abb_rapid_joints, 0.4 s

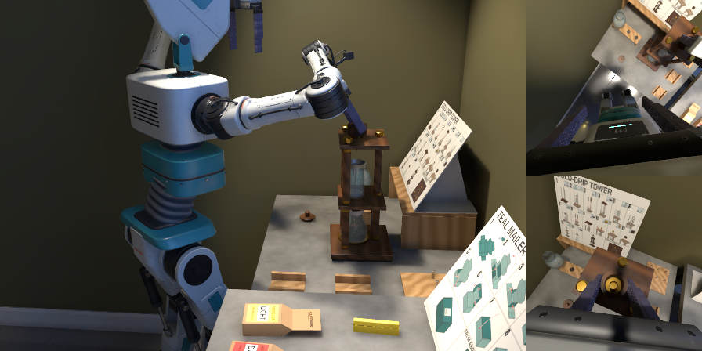R joints 126 67 -101 123 83 -97 -100, 460 -345 1130, 46 -24 -85, -48 -88 -1, 57. L joints 156 5 -103 66 -26 111 -115, 303 4 1351, 0 0 -100, 0 -100 0, 128. Torso joints 381. Base. Camera -721 -1444 1555, 56 75 -34, 79 -61 -3
T_ROB_R: MoveAbsJ [126.1,66.6,-101.0,122.5,82.7,-96.7,-99.5], vmax, fine, tool0;
T_ROB_R: g_MoveTo 57.3;
T_ROB_L: MoveAbsJ [156.1,5.2,-103.5,66.4,-26.3,110.5,-114.5], vmax, fine, tool0;
T_ROB_L: g_MoveTo 128.0;
Set_torso [380.5];
Set_base [0.0,0.0,0.0];

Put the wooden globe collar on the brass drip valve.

T_ROB_R: MoveAbsJ [125.0,67.1,-101.4,123.4,81.6,-95.9,-98.9], vmax, fine, tool0;
T_ROB_R: g_MoveTo 49.4;
Set_base [-0.2,-0.1,0.0];
